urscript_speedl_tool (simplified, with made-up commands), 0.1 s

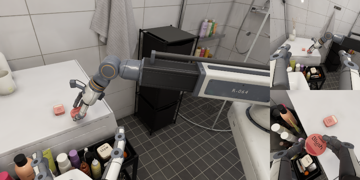R -205 463 476, -57 82 0, -13 -8 99, 49, tips 0 -34 145, 12 28 146, -12 37 147. L -85 271 184, -32 7 95, 93 -16 32, 126, tips 0 75 145, 12 -74 147, -12 -74 147. Camera 1378, 3 59 81, 100 -5 0

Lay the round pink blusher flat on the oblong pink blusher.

right: speedl(in_tool([0.070, 0.066, 0.026, 0.00, 0.00, 0.00]), a=5)
right: rq_move(185)
right: set_thumb([0.000, 0.000, 0.000])
right: set_index([0.000, 0.000, 0.000])
right: set_middle([0.000, 0.000, 0.000])
left: speedl(in_tool([0.000, 0.000, 0.000, 0.00, 0.00, 0.00]), a=5)
left: rq_move(0)
left: set_thumb([0.000, 0.000, 0.000])
left: set_index([0.000, 0.000, 0.000])
left: set_middle([0.000, 0.000, 0.000])
